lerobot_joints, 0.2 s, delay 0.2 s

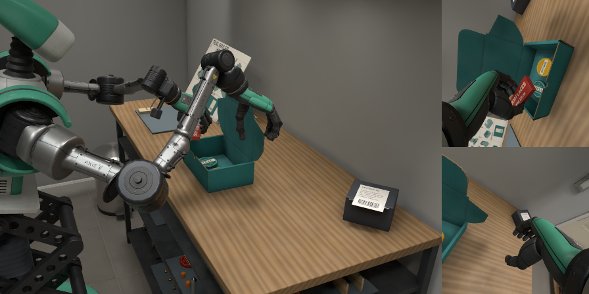R joints 76 46 -29 98 46 -102 33, 606 -300 1014, 0 0 -100, 98 -18 0, 52, tips 15 13 124, 21 80 125, 4 80 125, -13 81 122, -28 83 109. L joints 85 15 -67 104 29 -104 29, 552 -6 926, 22 44 -87, -88 47 2, 33, tips 15 -24 124, 21 -74 126, 4 -71 125, -12 -67 122, -28 -69 109. Torso joints 163. Base. Camera 92 -1202 1452, 38 82 -42, 91 -42 1
{"right_j1.pos": 76.3, "right_j2.pos": 45.7, "right_j3.pos": -28.8, "right_j4.pos": 98.2, "right_j5.pos": 46.3, "right_j6.pos": -102.3, "right_j7.pos": 33.4, "right_grip.pos": 55, "right_thumb_x.pos": 14.8, "right_thumb_y.pos": 12.9, "right_thumb_z.pos": 124.4, "right_index_x.pos": 21.1, "right_index_y.pos": 80.1, "right_index_z.pos": 125.3, "right_middle_x.pos": 3.9, "right_middle_y.pos": 80.5, "right_middle_z.pos": 125.5, "right_ring_x.pos": -12.7, "right_ring_y.pos": 80.6, "right_ring_z.pos": 121.7, "right_little_x.pos": -27.6, "right_little_y.pos": 82.9, "right_little_z.pos": 109.4, "left_j1.pos": 85.2, "left_j2.pos": 15.0, "left_j3.pos": -66.9, "left_j4.pos": 103.7, "left_j5.pos": 29.4, "left_j6.pos": -103.5, "left_j7.pos": 29.3, "left_grip.pos": 35, "left_thumb_x.pos": 15.4, "left_thumb_y.pos": -23.9, "left_thumb_z.pos": 124.1, "left_index_x.pos": 21.0, "left_index_y.pos": -74.0, "left_index_z.pos": 125.6, "left_middle_x.pos": 4.0, "left_middle_y.pos": -70.7, "left_middle_z.pos": 125.4, "left_ring_x.pos": -12.5, "left_ring_y.pos": -67.3, "left_ring_z.pos": 121.6, "left_little_x.pos": -27.7, "left_little_y.pos": -68.6, "left_little_z.pos": 109.2, "t1.pos": 163.4, "forward.pos": 0.0, "left.pos": 0.0, "turn_left.pos": 0.0}

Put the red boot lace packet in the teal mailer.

{"right_j1.pos": 76.5, "right_j2.pos": 45.6, "right_j3.pos": -28.7, "right_j4.pos": 98.2, "right_j5.pos": 46.4, "right_j6.pos": -102.4, "right_j7.pos": 33.4, "right_grip.pos": 54, "right_thumb_x.pos": 14.3, "right_thumb_y.pos": 12.7, "right_thumb_z.pos": 124.1, "right_index_x.pos": 21.0, "right_index_y.pos": 80.4, "right_index_z.pos": 125.7, "right_middle_x.pos": 3.9, "right_middle_y.pos": 80.6, "right_middle_z.pos": 125.5, "right_ring_x.pos": -12.6, "right_ring_y.pos": 81.2, "right_ring_z.pos": 121.7, "right_little_x.pos": -27.6, "right_little_y.pos": 83.0, "right_little_z.pos": 109.4, "left_j1.pos": 92.8, "left_j2.pos": -4.6, "left_j3.pos": -75.2, "left_j4.pos": 67.3, "left_j5.pos": 27.7, "left_j6.pos": -105.2, "left_j7.pos": 46.5, "left_grip.pos": 20, "left_thumb_x.pos": 17.0, "left_thumb_y.pos": -35.4, "left_thumb_z.pos": 122.1, "left_index_x.pos": 20.3, "left_index_y.pos": -65.9, "left_index_z.pos": 124.6, "left_middle_x.pos": 4.1, "left_middle_y.pos": -67.0, "left_middle_z.pos": 124.3, "left_ring_x.pos": -12.5, "left_ring_y.pos": -67.2, "left_ring_z.pos": 121.6, "left_little_x.pos": -27.6, "left_little_y.pos": -69.2, "left_little_z.pos": 109.2, "t1.pos": 162.6, "forward.pos": 0.0, "left.pos": 0.0, "turn_left.pos": 0.0}
